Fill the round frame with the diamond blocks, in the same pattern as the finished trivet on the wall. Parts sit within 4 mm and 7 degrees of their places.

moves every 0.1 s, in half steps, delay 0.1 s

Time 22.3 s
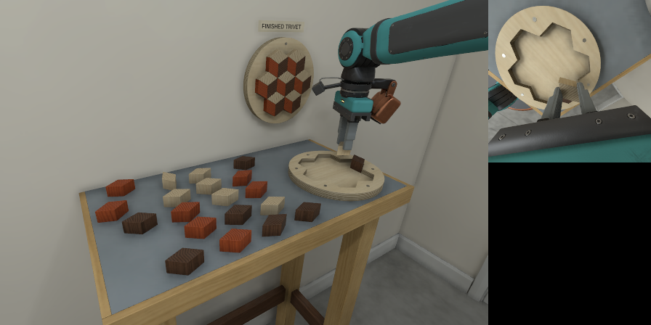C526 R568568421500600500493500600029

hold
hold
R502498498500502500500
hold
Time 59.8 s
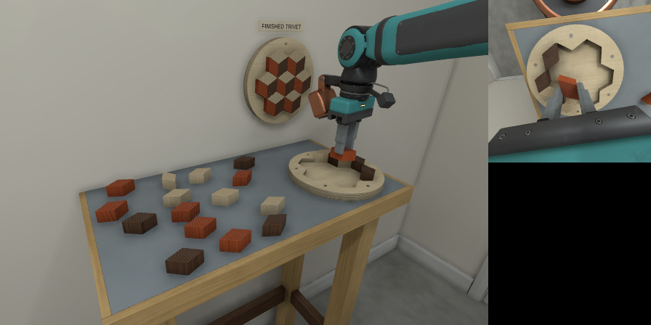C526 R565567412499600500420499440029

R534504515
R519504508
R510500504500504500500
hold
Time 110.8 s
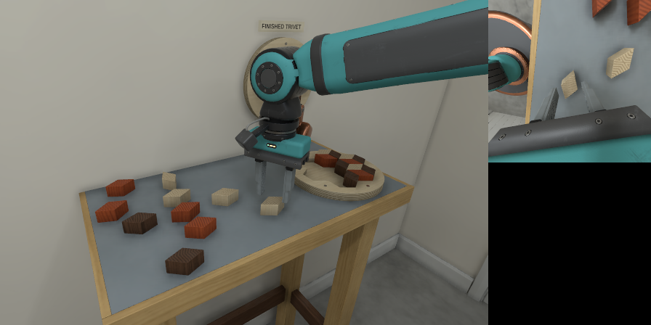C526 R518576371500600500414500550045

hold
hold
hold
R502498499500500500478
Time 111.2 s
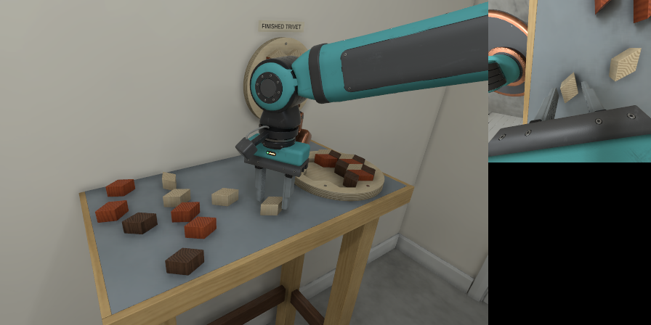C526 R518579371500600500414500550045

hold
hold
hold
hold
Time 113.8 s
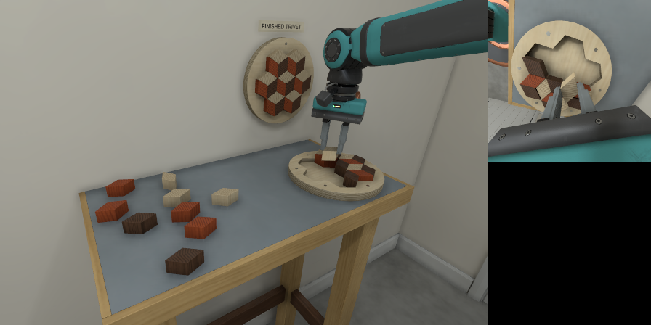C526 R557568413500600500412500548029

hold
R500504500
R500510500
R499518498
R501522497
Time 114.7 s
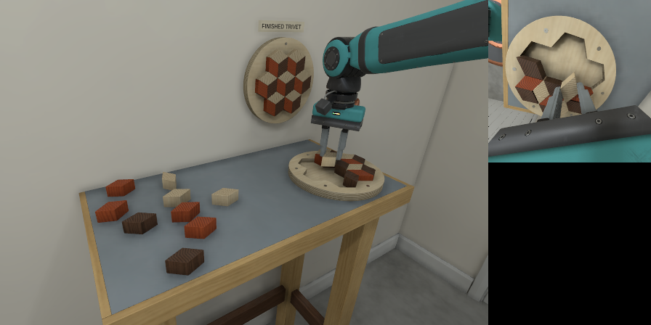C526 R558573414500600500412500547029

R504512500
R502508499
hold
R499502498500500500510
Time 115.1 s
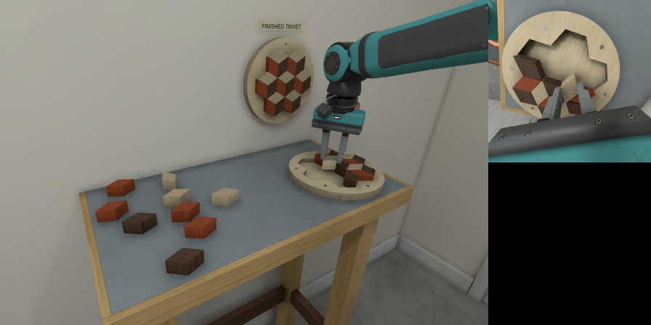C526 R559575414500600500412500547029

R501500497500500500509
hold
hold
hold
hold
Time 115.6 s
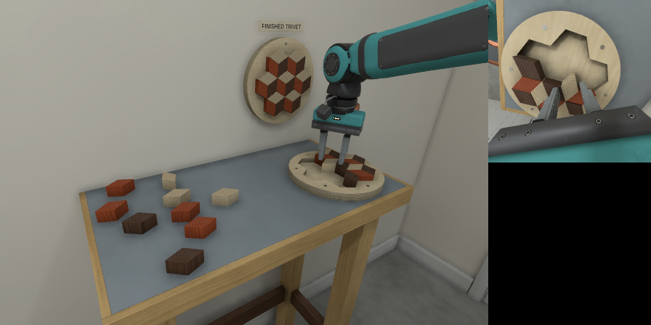C526 R559575414500600500412500547038

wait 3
R500486500
R496476497
R486468491
R472466481500500500507
R447474465500498500500
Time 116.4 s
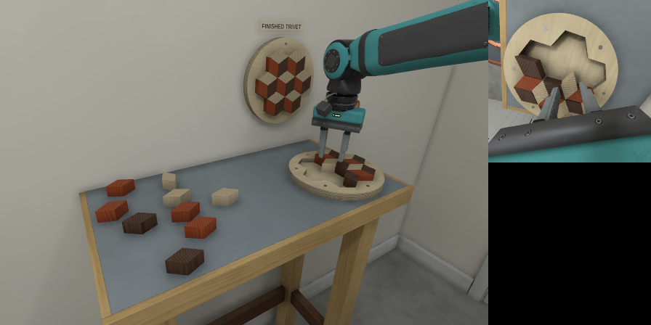C526 R558573414500600500412500548038

R420482450
R395490436
R379496426
R369498420498498501500
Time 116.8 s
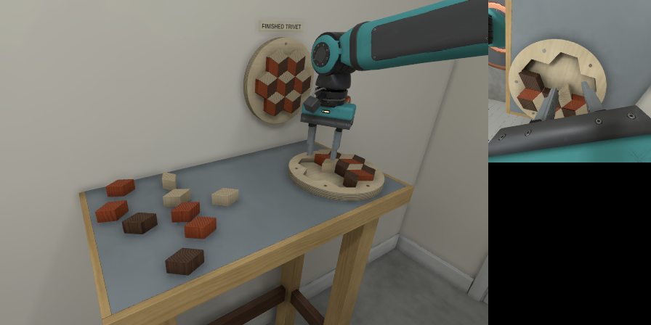C526 R546570407501600500412500547045

R363498417
R362498415
R361498415499498503500
R361500415
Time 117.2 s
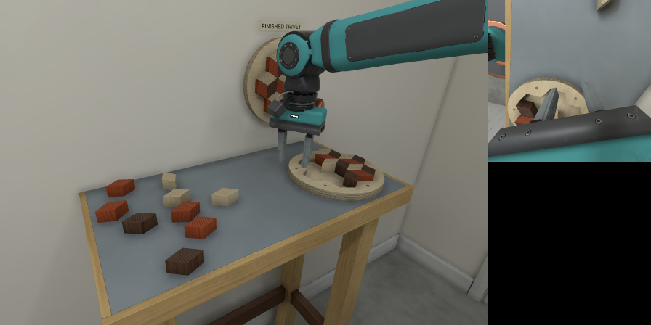C526 R529570397501600500411501546045

R361498415499496503500
R361498414
R361498414
R362500417
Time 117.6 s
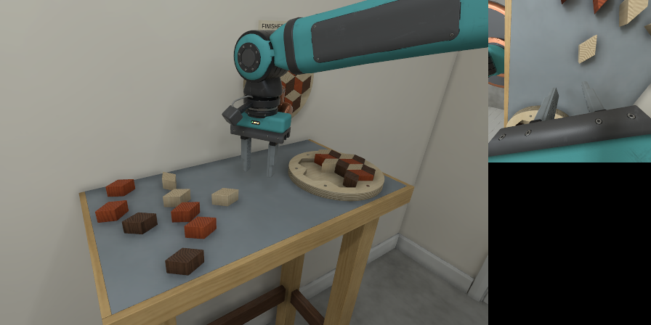C526 R508570384500600501411500545045

R366500420498498501500
R378504425
R391506434
R413508445
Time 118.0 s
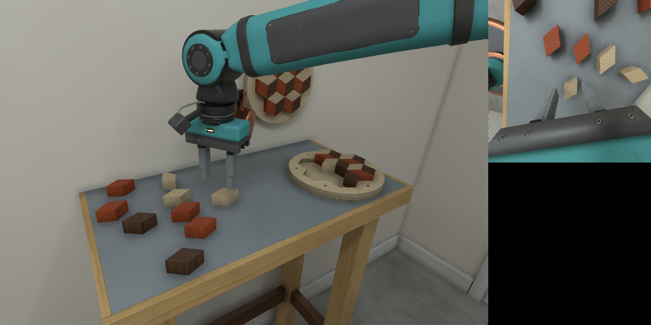C526 R486570371501600500410501544045

R435510458
R458508474
R477506485
R489502492
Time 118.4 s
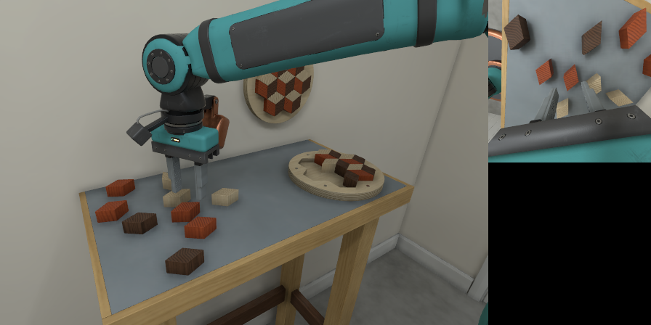C526 R477572366501600500410501544045

R497500495501498502500
hold
hold
R502498499500500500500
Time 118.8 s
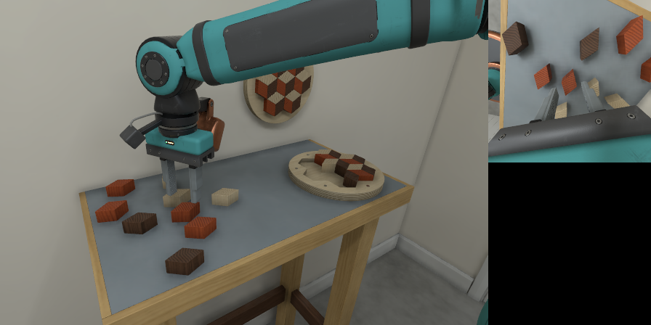C526 R475572365500600500410500543045

hold
hold
R502508499
R504520498
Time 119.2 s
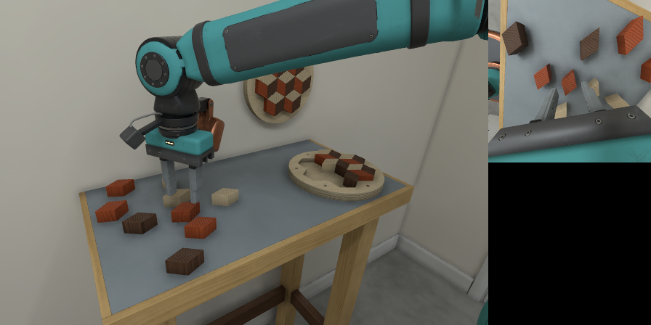C526 R475572365500600500410500543045

R504532498
R504534500
R504528500
R504520498
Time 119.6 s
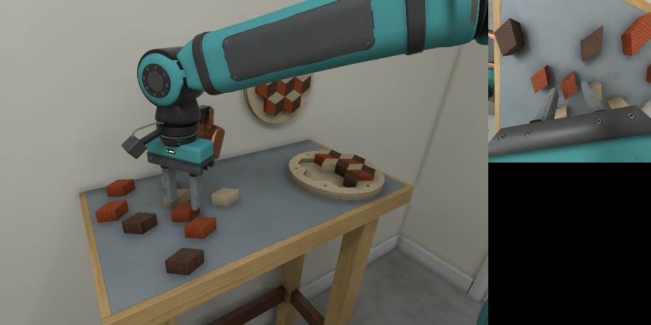C526 R475578365500600500410500543045

R502510499
hold
R502500499
R502498499500500500478
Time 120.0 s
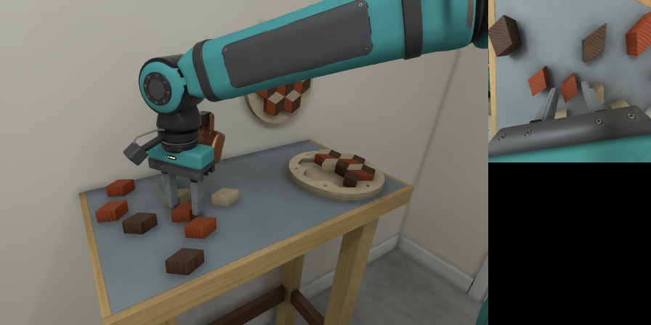C526 R475579365500600500410500543045

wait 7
R504498498
hold
hold
R504482498
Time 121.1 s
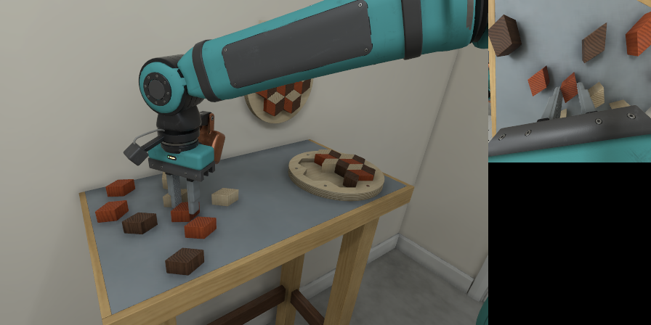C526 R475579365500600500410500543029

R504466500
R507444501501502502500
R514430506501504502500
R536434514500512500500
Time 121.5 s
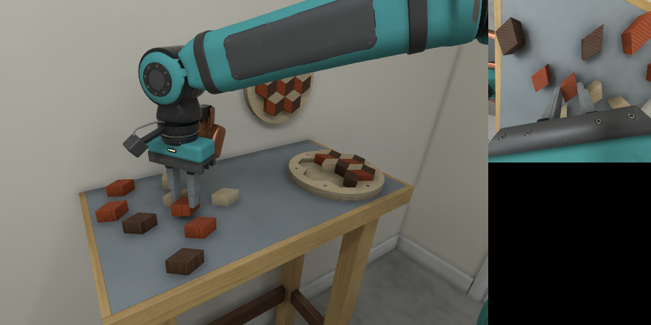C526 R476575365500600500410500544029

R560448526500522500500
R591468542500534500500
R614482555500542500500
R631490564500548500500
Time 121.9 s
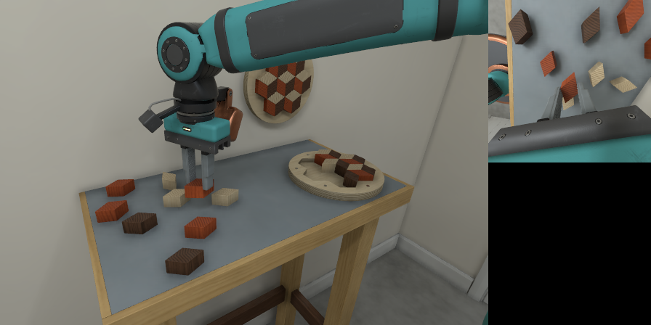C526 R484567369500600500415500553029

R642494568502552499500
R648498571502554499500
R650498570501556499500
R649498571501556499500
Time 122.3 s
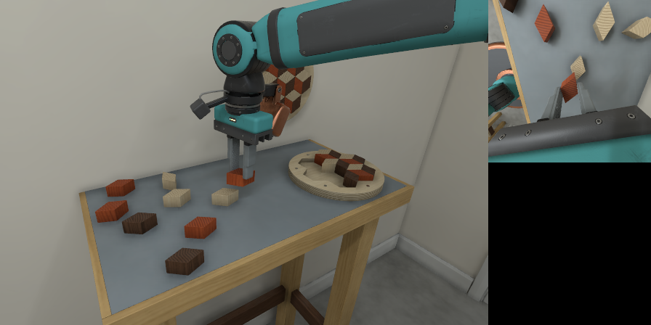C526 R507567381499600500435500576029

R649498572501556498500
R648498572501556498500
R648498572501556498500
R647498569501556498500
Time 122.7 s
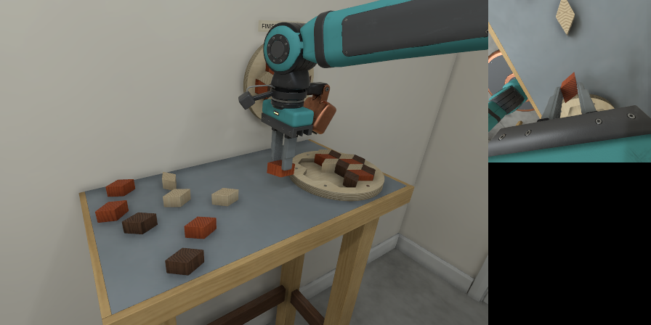C526 R526567390499600500456500590029

R645500569502554496500
R633500563501550496500
R619502557501544496500
R595504545500534498500
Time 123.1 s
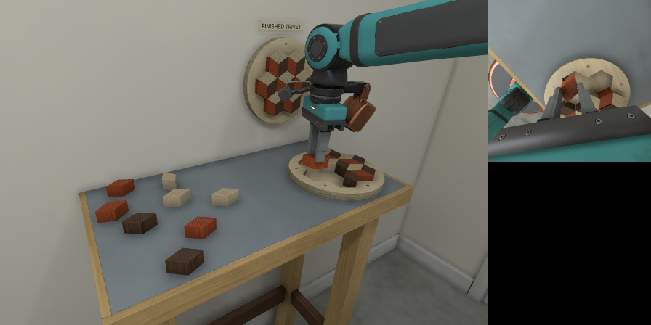C526 R546567400499600500482500598029

R571506535500526498500
R548504523500518498500
R529504514
hold
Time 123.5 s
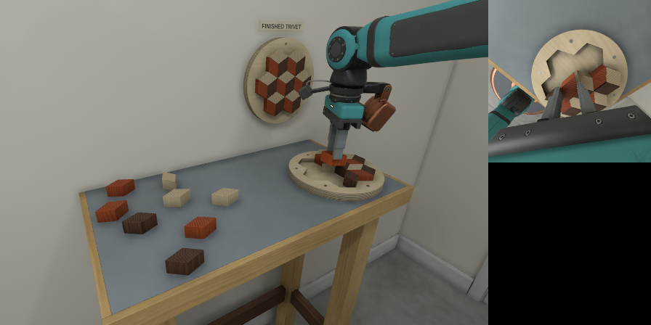C526 R557568406500600500496500600029

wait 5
R500498498
hold
hold
R498504496
R498510496
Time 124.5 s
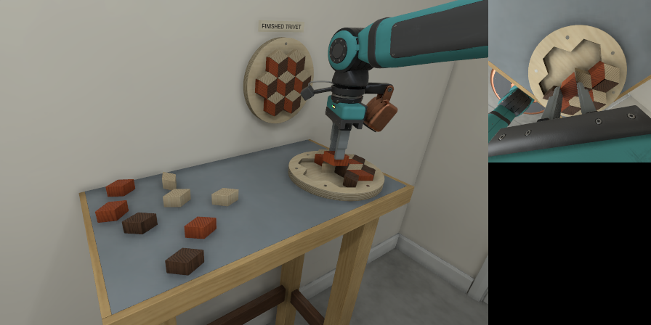C526 R558568406500600500497500600029

R498518496
R498522498
R502522500
R504522502
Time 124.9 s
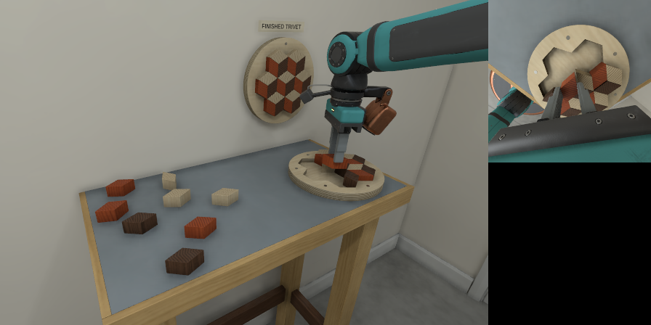C526 R558570406500600500497500600029

R504520502
R502518500
R502514498
R502508498
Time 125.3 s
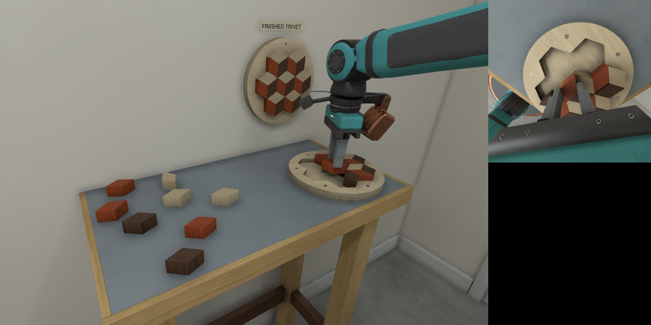C526 R558574406500600500497500600029

R502504498
R500502498502500500510
R500500498500500500509
hold
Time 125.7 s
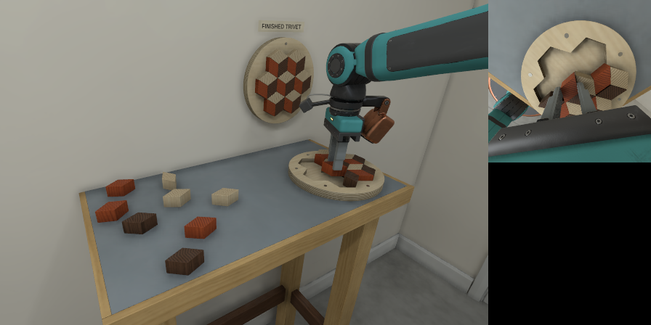C526 R558575406500600500497500600039

R500498500500500500500
hold
hold
hold
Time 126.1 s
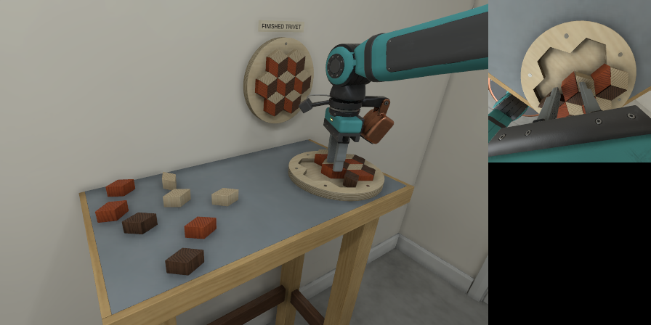C526 R558575407500600500497500600038

R500488498
R498478496
R490468492500498500500
R476466485500494500507
R451474473500486500500
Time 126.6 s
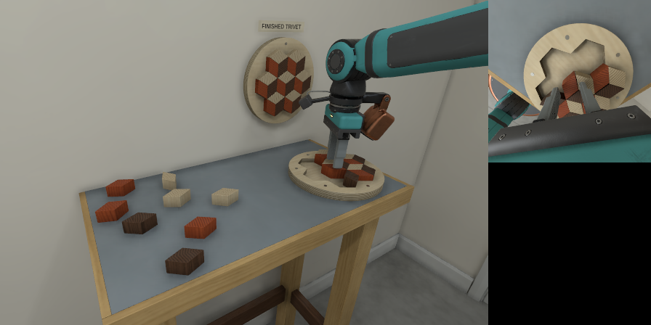C526 R558573406500600500497500600038

R423484461500480500500
R399492447500472500500
R380496438500468502500
R369496433500466502500
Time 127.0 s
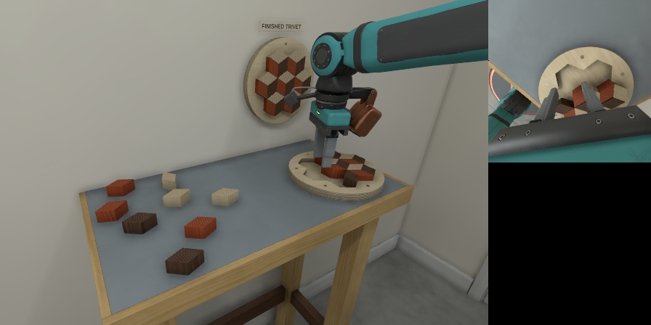C526 R547570401501600500487500599045

R363498430500464502500
R362498427500464502500
R362500427500462502500
R361498427499462502500
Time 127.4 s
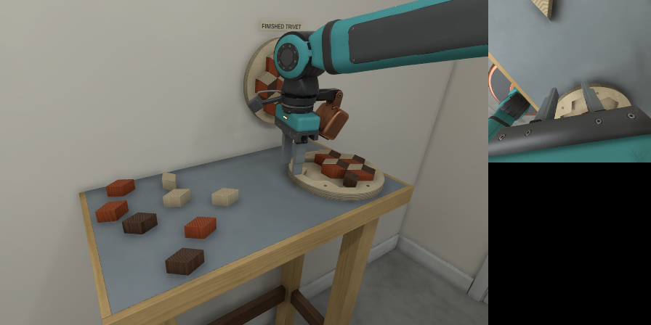C526 R527570391501600501469500595045

R360498428499462502500
R361498428499464502500
R359498428499464502500
R359498428499464502500
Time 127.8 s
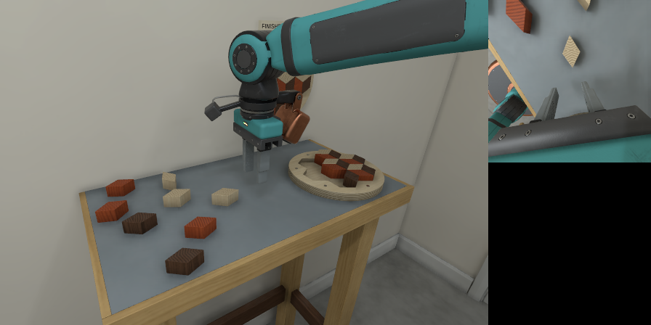C526 R506570381501600501451500587045

R361500428499462502500
R360500429497462501500
R362500428499462502500
R364498430499464502500
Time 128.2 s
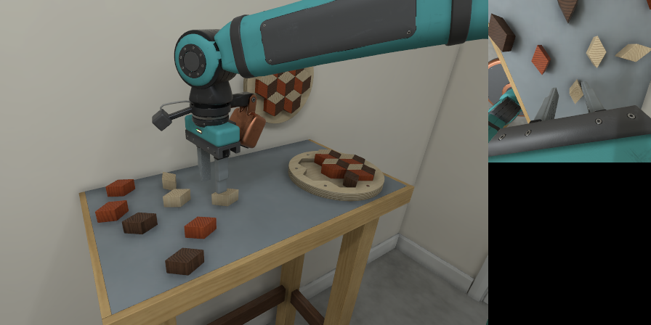C526 R486570370501600501436500577045

R368500432499466502500
R381502439499468501500
R395506445499472501500
R418510458498478501500
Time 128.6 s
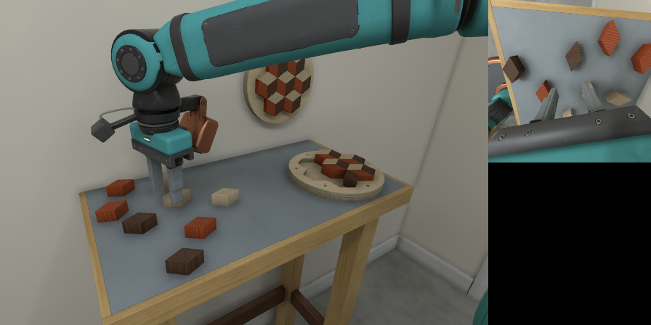C526 R466570361501600501423500564045

R438510468498484501500
R461508479500490503500
R478504487
R491500491500496503500
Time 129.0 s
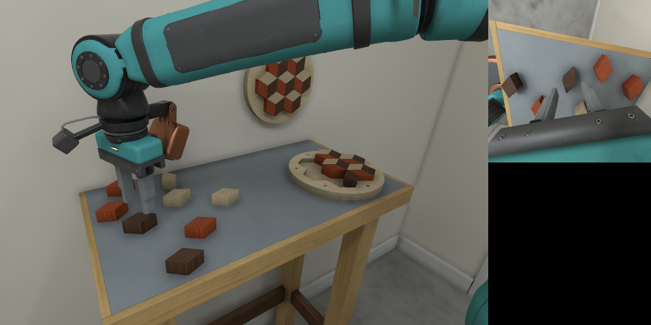C526 R457572356501600500418500557045

hold
hold
R502498499500500500500
hold
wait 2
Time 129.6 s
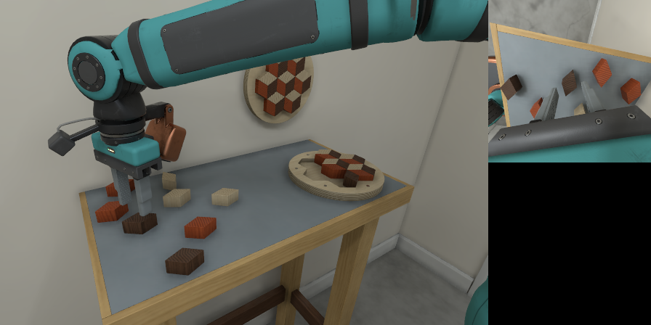C526 R456572355500600500417500556045

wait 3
R504496499
hold
hold
R504510499
R506522501
R506532501
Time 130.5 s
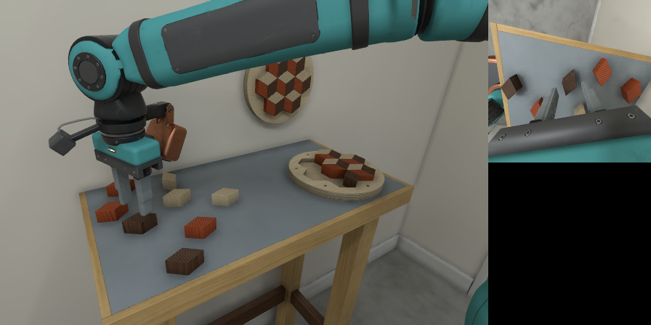C526 R456572355500600500417500557045

R506534501
R503528501
R502520499
R502512499
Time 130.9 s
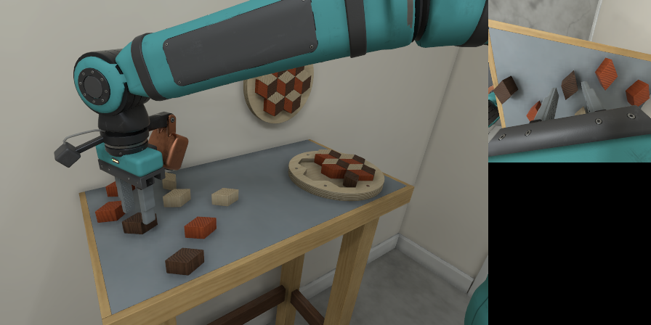C526 R456577356500600500417500556045

hold
hold
R503498498500500500478
hold
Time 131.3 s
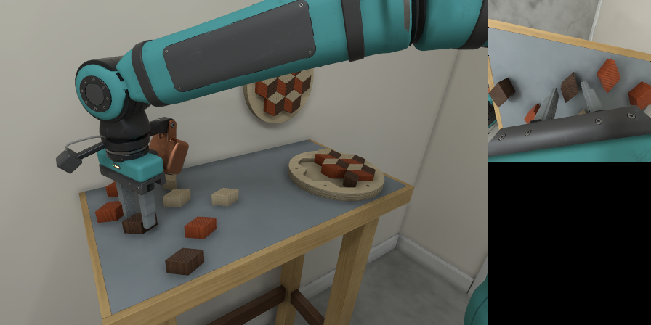C526 R456579356500600500417500557045

hold
hold
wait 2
R502482499
R503466501
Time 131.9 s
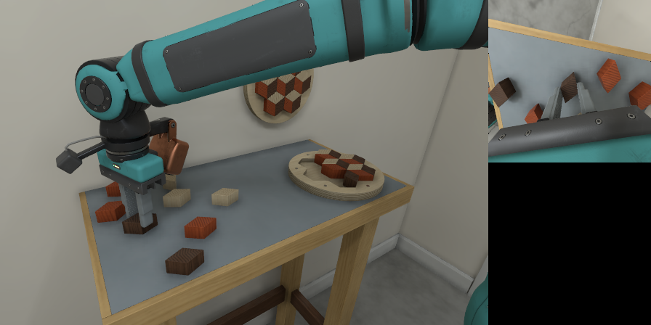C526 R456579356500600500417500557029

R506444501500498500500
R512432506500496500500
R531434517500490500500
R550446531500484500500
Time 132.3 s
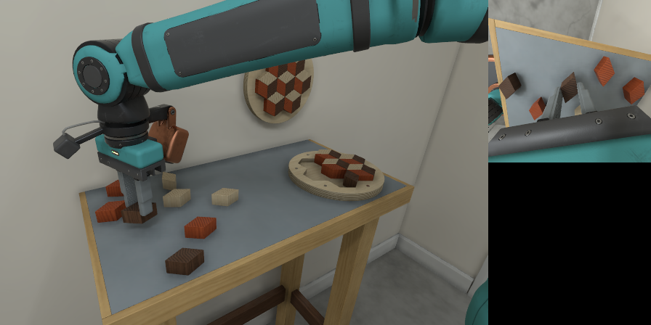C526 R457572356500600500417500556029

R581466550500474500500
R602480563500466500500
R621490575500458500500
R629494581502456499500
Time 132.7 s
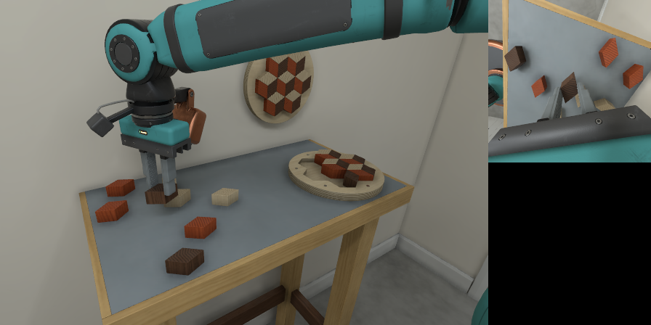C526 R468567363500600499410500544029

R634498584502454499500
R636498584502454499500
R637498586502454499500
R638498586502454499500
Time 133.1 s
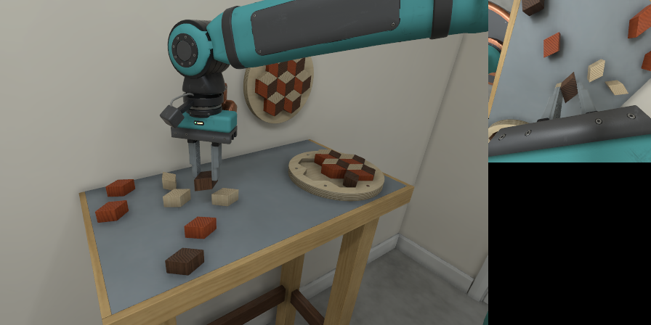C526 R490567377500600499402500519029

R638498587502454500500
R637498586502452500500
R637496585502452500500
R638496585502452498500
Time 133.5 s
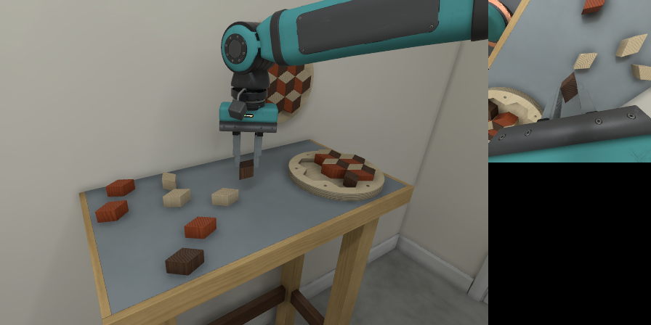C526 R507567389499600499400499498029

R636496586502454498500
R636498585502454498500
R634498583502454498500
R631500581500456498500
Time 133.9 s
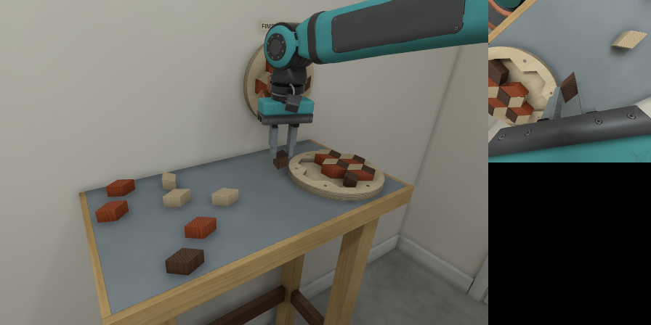C526 R527567402499600500403499475029

R621500577501458498500
R607502568501464498500
R585504555503470499500
R565506540503478499500
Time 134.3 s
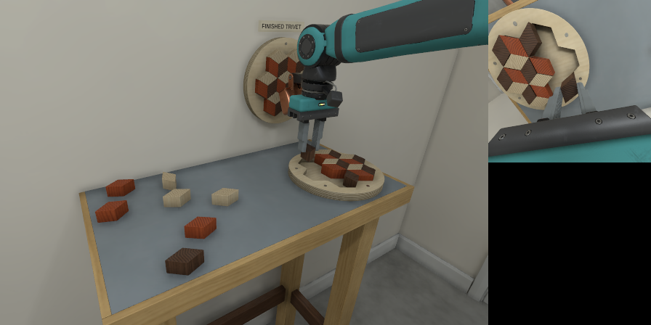C526 R546567414499600499412499453029

R542504527
R524502514501492498500
R512500507
hold
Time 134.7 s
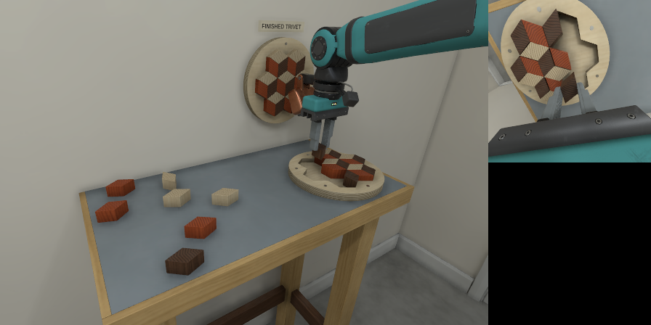C526 R551568417500600500415500448029

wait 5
R499498497
hold
hold
R499506497
R499512497
R499520497
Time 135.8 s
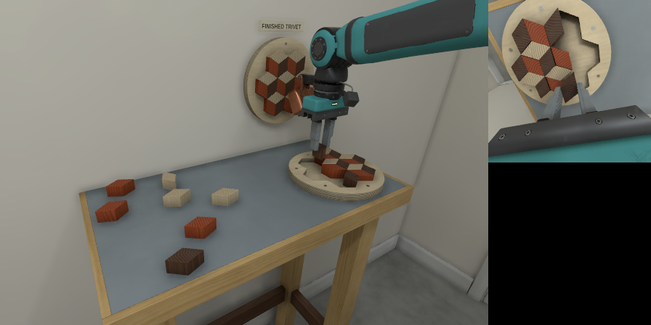C526 R551568417500600500415500448029

R499522497
R503522499
R507522500
R507520500
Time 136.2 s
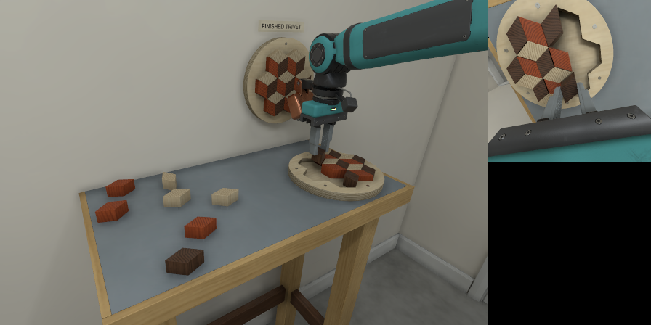C526 R551572417500600500415500448029

R504518500
R503512499
R500508500
R501504498
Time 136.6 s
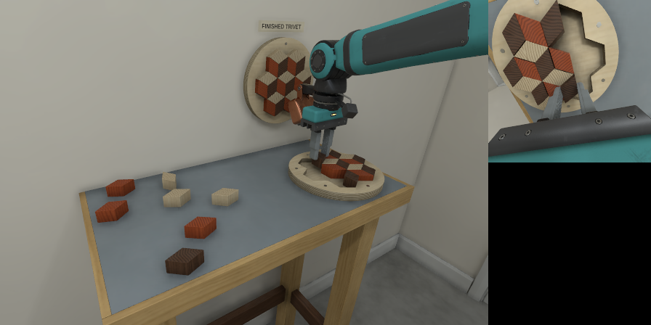C526 R552575417500600500415500448029

R501502498500500500510
R501500498500500500509
hold
hold
